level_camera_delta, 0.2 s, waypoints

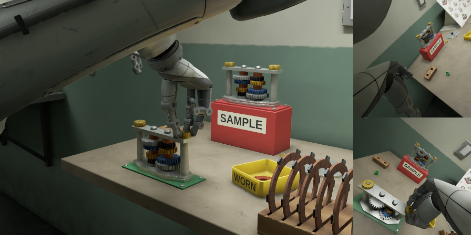R 14 193 739, 0 100 0, 72 0 69, 20, tips 15 28 134, 26 64 136, 7 64 136, -11 43 71. L -165 114 1059, 0 100 0, -92 0 -39, 104, tips 9 10 133, 25 -112 135, 6 -113 135, -11 -113 131. Camera 303, 0 23 97, 100 1 0

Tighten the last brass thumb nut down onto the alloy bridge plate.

R499500499500500500482t503532488i497485493m499486491r500500497 L500500500
